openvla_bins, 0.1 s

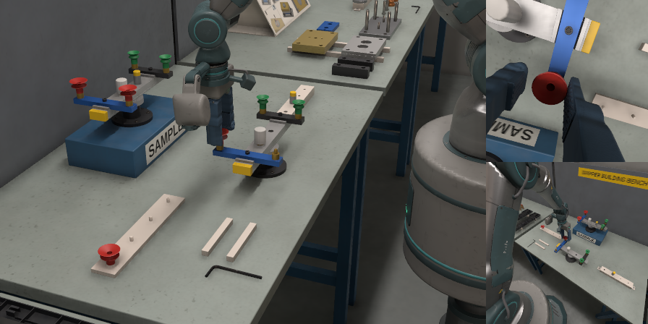R -57 -49 1422, 3 85 52, -37 49 -79, 48. Base. Camera 744, -1 -88 -47

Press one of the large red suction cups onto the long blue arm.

128 128 128 128 128 128 135 128 128 128
